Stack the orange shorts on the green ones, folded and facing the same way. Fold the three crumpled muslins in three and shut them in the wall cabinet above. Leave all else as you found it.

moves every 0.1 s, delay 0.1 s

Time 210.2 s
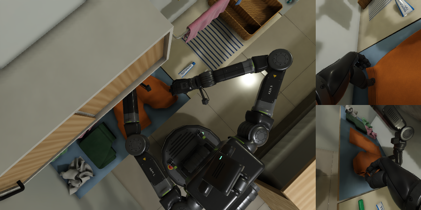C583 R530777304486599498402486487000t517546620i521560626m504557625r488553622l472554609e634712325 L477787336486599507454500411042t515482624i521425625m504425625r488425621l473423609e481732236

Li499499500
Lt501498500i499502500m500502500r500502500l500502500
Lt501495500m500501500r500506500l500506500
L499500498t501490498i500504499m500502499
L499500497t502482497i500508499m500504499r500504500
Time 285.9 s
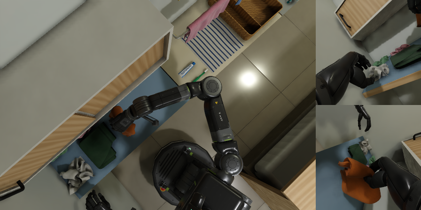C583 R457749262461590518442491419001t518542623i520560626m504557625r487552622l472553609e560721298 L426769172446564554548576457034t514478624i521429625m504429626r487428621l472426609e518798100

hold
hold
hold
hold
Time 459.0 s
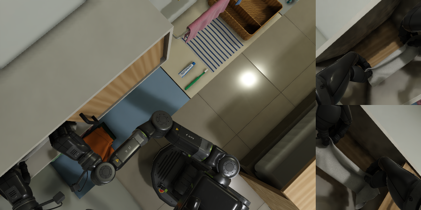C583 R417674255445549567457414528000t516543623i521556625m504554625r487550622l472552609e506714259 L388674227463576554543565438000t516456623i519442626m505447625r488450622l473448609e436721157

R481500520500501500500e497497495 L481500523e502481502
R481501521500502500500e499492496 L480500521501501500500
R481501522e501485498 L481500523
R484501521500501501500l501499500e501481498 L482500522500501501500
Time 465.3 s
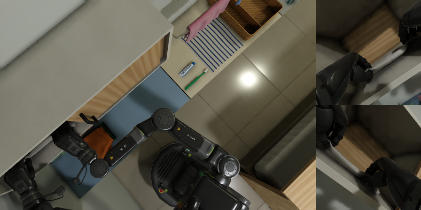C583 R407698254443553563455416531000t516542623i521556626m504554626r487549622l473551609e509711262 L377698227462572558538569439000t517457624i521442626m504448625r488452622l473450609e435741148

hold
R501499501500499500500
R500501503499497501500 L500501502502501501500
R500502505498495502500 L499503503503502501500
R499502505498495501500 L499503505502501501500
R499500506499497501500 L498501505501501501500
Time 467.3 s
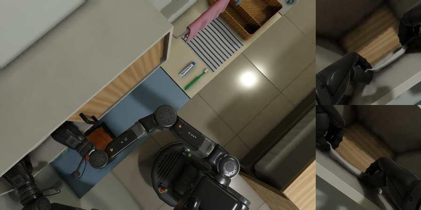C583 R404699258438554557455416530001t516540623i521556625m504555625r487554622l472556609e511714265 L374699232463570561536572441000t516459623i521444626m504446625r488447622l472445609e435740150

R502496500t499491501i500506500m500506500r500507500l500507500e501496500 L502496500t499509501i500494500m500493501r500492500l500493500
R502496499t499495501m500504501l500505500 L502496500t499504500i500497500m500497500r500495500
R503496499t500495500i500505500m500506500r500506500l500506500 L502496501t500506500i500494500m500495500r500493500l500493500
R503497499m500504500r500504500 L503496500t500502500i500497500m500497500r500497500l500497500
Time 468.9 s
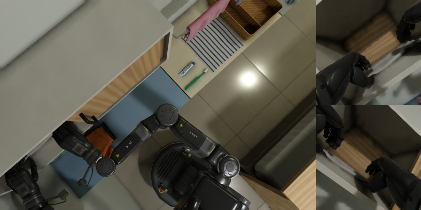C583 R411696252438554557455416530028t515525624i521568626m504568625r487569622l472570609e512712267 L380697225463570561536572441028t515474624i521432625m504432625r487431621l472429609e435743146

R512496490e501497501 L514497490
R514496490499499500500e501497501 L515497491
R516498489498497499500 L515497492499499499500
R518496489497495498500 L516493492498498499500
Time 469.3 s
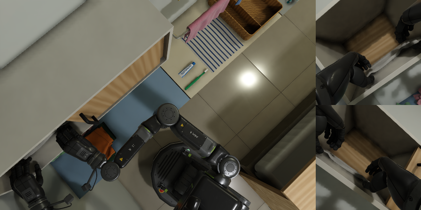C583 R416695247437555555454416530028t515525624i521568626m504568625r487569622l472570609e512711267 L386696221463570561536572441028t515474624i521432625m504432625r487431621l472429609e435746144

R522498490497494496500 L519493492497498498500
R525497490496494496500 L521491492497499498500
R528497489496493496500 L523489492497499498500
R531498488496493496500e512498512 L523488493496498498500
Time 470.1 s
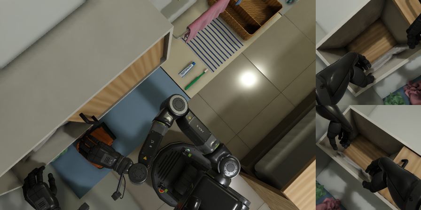C583 R438695237435566537441425529028t515525624i521568626m504568625r487569622l472570609e521710276 L403689214464576554543565437028t515474624i521432625m504432625r487431621l472429609e433740143

hold
R500499500
R503501501l500501500
R510512505500497499500
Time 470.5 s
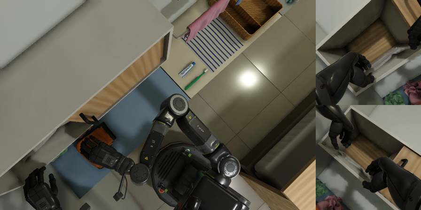C583 R439695236436567537439426529028t515525624i521568626m504568625r487569622l472570609e521710276 L403689214463577553543564437028t515474624i521432625m504432625r487431621l472429609e433739143

R515525510499495498500i500501500m500501500r500501500
R518533514498494497500
R517534514498494497500e528523521
R516533512499493497500
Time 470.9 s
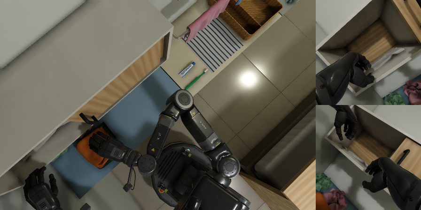C583 R444706240435570531435428526029t515525624i521569626m504569625r487570622l472571609e528717282 L403688214463577553543564437028t515474624i521432625m504432625r487431621l472429609e433739143

R515533512499493497500t500499500l500501500
R514533512499494496500
R513533512499494496500
R512533513499493496500
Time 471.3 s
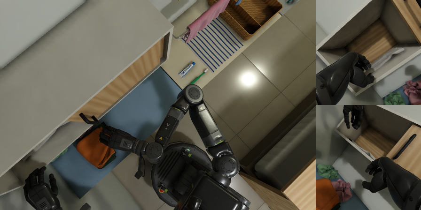C583 R450719245436573525430431521029t515525624i521569626m504569625r487570622l472572609e541727290 L403688214463577553543564437028t515474624i521432625m504432625r487431621l472429609e433739143

R510533514500492496500e537515512
R508534517500492496500e537512510
R506534519500492496500e536511507
R503533521500492496500e534509505
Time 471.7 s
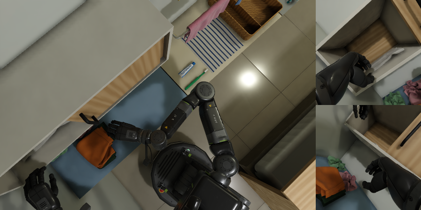C583 R454736252438577517424436512030t515524624i521569626m504569625r487570622l472572609e556734294 L403689214463577553543564437028t515474624i521432625m504432625r487431621l472429609e433739143

R500533521501492496500e529507503
R497533520501492496500e521506501
R494532518500493496500e513504501
R490530516500494496500
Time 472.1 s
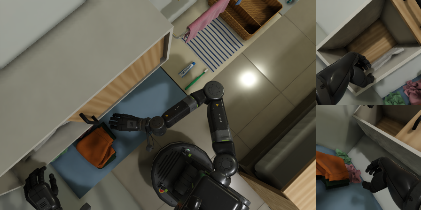C583 R453751260441580510419441502030t515524624i521569626m504569625r487570622l472572609e568737296 L404688214463577553543564437028t515474624i521432625m504432625r487431621l472429609e433739143

R487529514501494497500
R483527512502494497500
R480527512502495497500
R476525512502495498500
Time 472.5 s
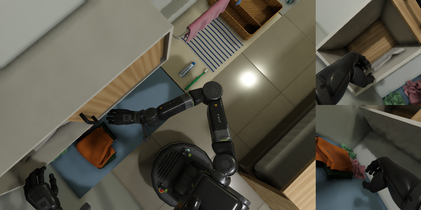C583 R447764267445583507416445494030t515524624i521569626m504569625r487570622l472572609e568739295 L403688214463577553543564437028t515474624i521432625m504432625r487431621l472429609e433739143

R473525511502495498500
R470524510502495497500
R469521509502495497500
R480512505
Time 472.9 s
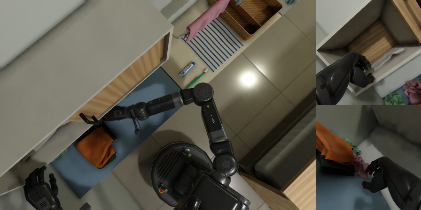C583 R435775271448585505415449486030t515524624i521569626m504569625r487570622l472572609e558738294 L403688214463577553543564437028t515474624i521432625m504432625r487431621l472429609e433739143

hold
hold
R502498500
R500499500500500499500t500501500i500499500m500499500r500499500l500499500
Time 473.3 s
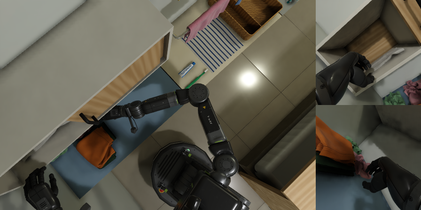C583 R432777272449586505415450484030t515524624i521569626m504569625r487570622l472572609e552737293 L404688214463577553543564437028t515474624i521432625m504432625r487431621l472429609e433739143

R494500499502497495500e484475499
R489500498504495490500t500502500i500498500m500498500r500498500l500498500e471454495
R486499499505495488500t501504499i500497499
R487499499505495488500t500501500i500498500r500498500l500498500e466456485
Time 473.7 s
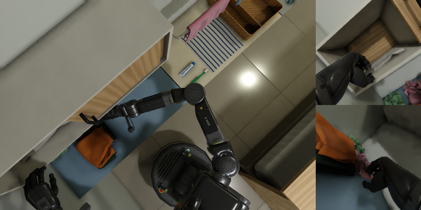C583 R429778272455589505412457480027t515526624i521568626m504568625r487569622l472571609e546727292 L403688214463577553543564437028t515474624i521432625m504432625r487431621l472429609e433739143

R488499498505495488500t500502500i500498500e470473484
R488500495505495488500t500499500i500499500m500499500r500498500e474492485
R487501491506494488500t500501500i500498500l500499500e474501484
R486502489506495488500t500506499i500496499m500498499l500498500
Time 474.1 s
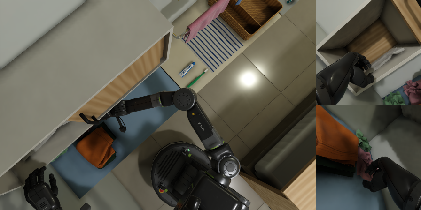C583 R423779272473596510408477469023t515527624i521565625m504567625r487566622l472569609e534715286 L403689214463577553543564437028t515474624i521432625m504432625r487431621l472429609e433739143

R486502488507495488500t500502500i500499500m500498500r500499500
R488503489507495488500t500502500i500499500
R492504493505496490500t500498501i500502501m500500501
R496505497504498493500i500501500
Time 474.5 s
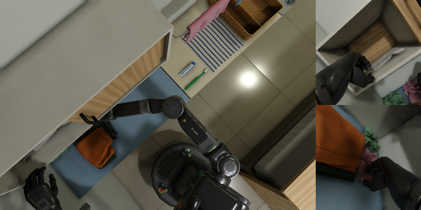C583 R418780267489598518408497461018t515531624i521563625m504565625r487565622l472567609e522716277 L403688214463577553543564437028t515474624i521432625m504432625r487431621l472429609e433739143

R499506500503499496500
R500508500502499497500m500499500
R500510500501499497500
R500511499501500497500
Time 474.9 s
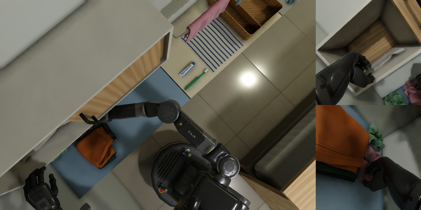C583 R417784267496598521409504459020t515529625i521564625m504565626r487565622l472567609e517718273 L403688214463577553543564437028t515474624i521432625m504432625r487431621l472429609e433739143

R501507500
hold
hold
R502501500
Ri500501501
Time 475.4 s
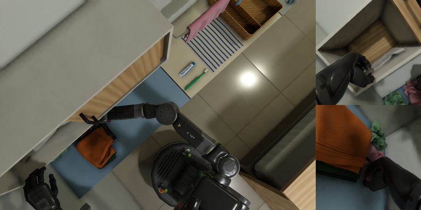C583 R417786267497598521409506459020t515529625i521564625m504564626r487565622l472567609e515720271 L403688214463577553543564437028t515474624i521432625m504432625r487431621l472429609e433739143

R505501504
R508501509
R510502513i500501500
R511502513
R511502513e508500507
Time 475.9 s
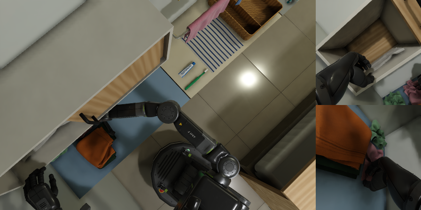C583 R419786270497598521409506459020t515529625i521564626m504564626r487565622l472567609e517720273 L403689214463577553543564437028t515474624i521432625m504432625r487431621l472429609e433739143

R512502513e508498507
R512502512
R512502512
R512502512
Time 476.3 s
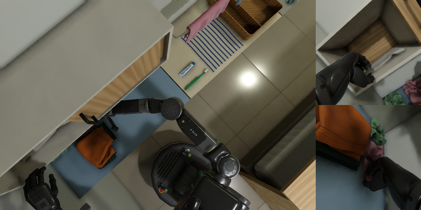C583 R423786275497598521409506459021t515529625i521565625m504564626r487565622l472567609e521719277 L403688214463577553543564437028t515474624i521432625m504432625r487431621l472429609e433739143

R512502512
R512502512
R512502512
R512502512
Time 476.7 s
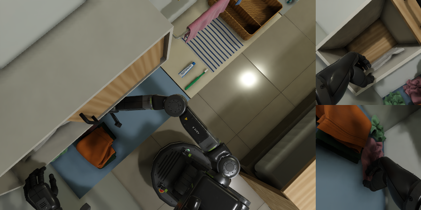C583 R426786279497598521409506459021t515529625i521565625m504564626r487565622l472567609e525719280 L403689214463577553543564437028t515474624i521432625m504432625r487431621l472429609e433739143

R513502512
R513502511
R512502511
R509502508
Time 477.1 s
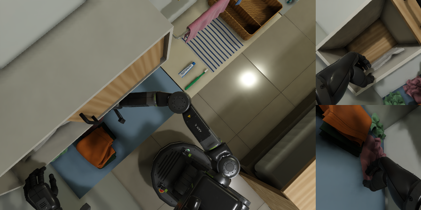C583 R431786284497598521409506459021t515529625i521565625m504564626r487565622l472567609e529719283 L403688214463577553543564437028t515474624i521432625m504432625r487431621l472429609e433739143

hold
hold
Ri500499500
hold
B495496495
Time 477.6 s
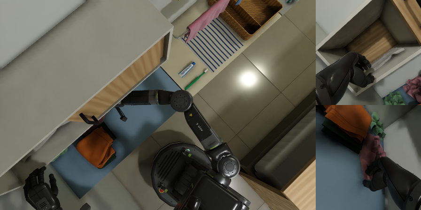C583 R432786286497598521409506459020t515529625i521565625m504564626r487565622l472567609e531719284 L403688214463577553543564437028t515474624i521432625m504432625r487431621l472429609e433739143

B485487484
B474477471
B464469460
B458464454
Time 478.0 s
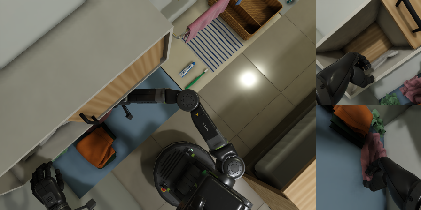C583 R444786291498598522407507463020t515529625i521564625m504564626r487565622l472567609e544719286 L412689221466577555541564435028t515474624i521432625m504432625r487431621l472429609e440738150

B457463454
Ri500501500 B460466457
B467473465
B478481475
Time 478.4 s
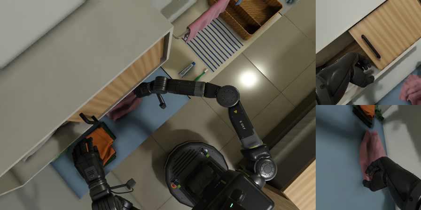C583 R489786307501598521403506476020t515529625i521564625m504564626r487565622l472567609e584719288 L447688242473576558531564430028t515474624i521432625m504432625r487431621l472429609e463739167

B491491489
Ri501500500
hold
hold
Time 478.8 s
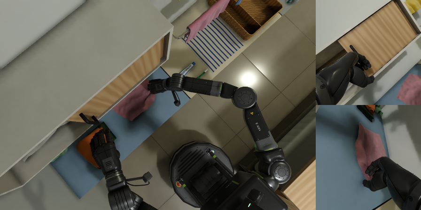C583 R502786311502598521402506481019t515529625i521562625m504564626r487565622l472567609e597720287 L458688247476577560528564429028t515474624i521432625m504432625r488431621l472429609e471739171

Ri500505502
Ri500507502
hold
Ri500505502
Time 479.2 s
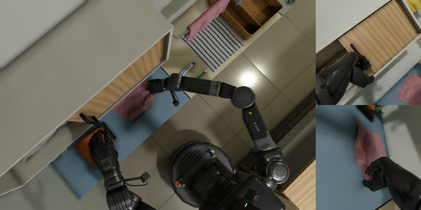C583 R502786311502598521402506481019t515529625i521562625m504564626r487565622l472567609e597720287 L457688247476577560528564429028t515474624i521432625m504432625r488431621l472429609e470739171

Ri500505502
hold
Ri501506501
R503499497500502500500i501506501
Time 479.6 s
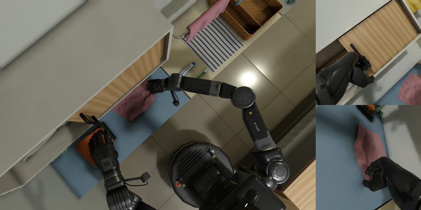C583 R502786311502598521402506480020t515529625i521563625m504564626r487565622l472567609e597719287 L457688247476577560528564429028t515474624i521432625m504432625r488431621l472429609e471739171

R508499490500505500500i501507501
R512499484500507500500
R515500482500508500500
R515500482500508500500i500501500
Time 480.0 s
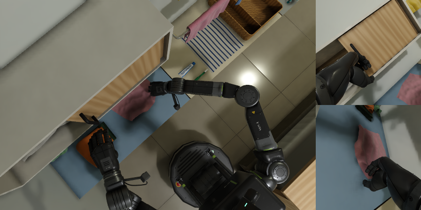C583 R505786307503598521401506488023t515529625i521569626m504564626r487565622l472567609e600716288 L457689247476577560528564429028t515474624i521432625m504432625r488431621l472429609e471739171

R514500483500508500500i500499500e508482500
R514500482500509500500i500498500e505482499
R514500482499509500500i500497500
R513499482499509500500
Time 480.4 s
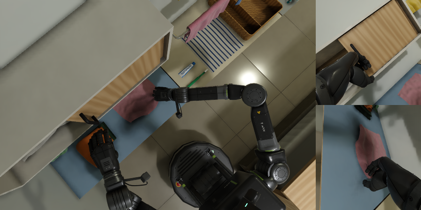C583 R510786300505598521400506499022t515529625i521568626m504564626r487565622l472567609e604709289 L457688247476577560528564429028t515474624i521432625m504432625r488431621l472429609e471739171

R512499483499509500500i500497499
R512499483499510500500i500498499m500501500r500501500
R512499483499510500500
R512499482499510500500
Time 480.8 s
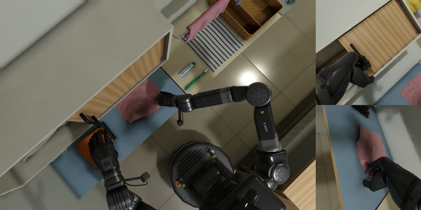C583 R516786292508598518401505514021t515529625i521564625m504565626r487565622l472567609e607705289 L457688247476577560528564429028t515474624i521432625m504432625r488431621l472429609e471739171

R511499482499510500500e500495499
R511499482498510500500t500499500i500501500l501501500
R511499482498510500500
R509499485499508500500
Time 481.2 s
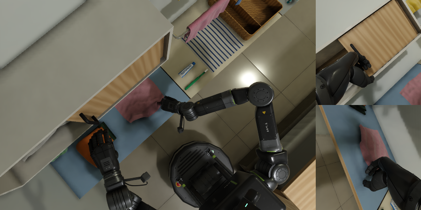C583 R520786285510598515404505529021t515528625i521565625m504565626r487566622l473568609e608703289 L457688247476577560528564429028t515474624i521432625m504432625r488431621l472429609e471739171

R505499492
hold
hold
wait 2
R500499499
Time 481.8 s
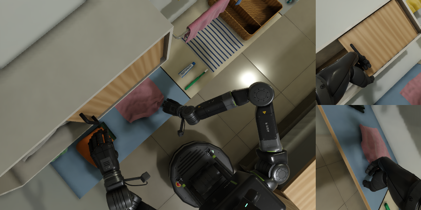C583 R522786282511598514406506534022t515528625i521565625m504565626r487566622l473568609e609704289 L457688247476577560528564429028t515474624i521432625m504432625r488431621l472429609e471739171

R500500498
hold
R501499499
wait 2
R500497500499501500500 L507516498500499500500t500501500
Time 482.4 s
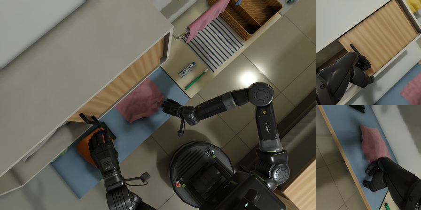C583 R522786281511598514406506534022t515528625i521565625m504565626r487566622l473568609e609704289 L457688247476577560528564429028t515474624i521432625m504432625r488431621l472429609e471739171

R499495501498502500500 L513533498499497500500i500499500m500499500r500499500l500499500
R498494501498503501500 L515541499499496499500
R498494502498503501500 L515540500499496499500t500501500i500499500m500499500r500499500l500499500
R498495502498503501500 L513540501498497500500
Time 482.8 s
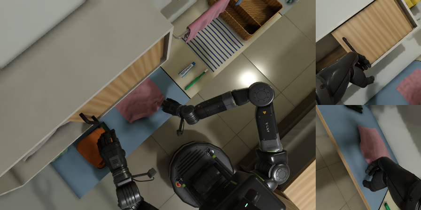C583 R521785282511599511407506536022t515528625i521565625m504565626r487566622l473568609e609703289 L462702247474577558532564430029t515475624i521431625m504431625r487430622l472428609e472748169

R498495502498503501500 L512540502498497500500t500501500i500499500m500499500r500499500l500499500
R498495502497503501500 L511540504499496499500
R498495503497503501500 L510540506498497499500
R497495504498503501500 L508541508497498499500
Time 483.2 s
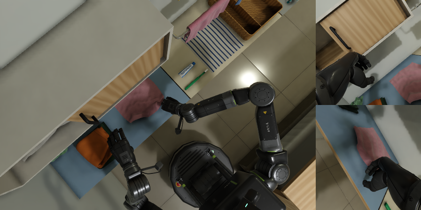C583 R520783283510599507409506540022t515528625i521565625m504565626r487566622l473568609e609703289 L467720248472579555536562430031t514476624i521430625m504430625r487429622l472427609e477761164

R496495504498504501500m500501500 L506541510496498498500
R495495505498505501500 L505543513495499497500
R495495506498505501500 L503544515495499497500
R495495506498505501500 L502545516495499497500
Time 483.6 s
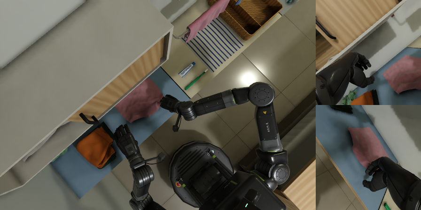C583 R518781285509600503411506546023t515528625i521565625m504566626r487566622l473568609e608703289 L469738253473583549539556427031t514476624i521430625m504430625r487429622l472427609e483771162

R495495506498505502500r500501500e497498499 L502545517496499498500
R494495507498505502500 L501543517496499498500
R494495507498505501500 L500540516496498498500
R495496506498505501500 L499536514496498498500
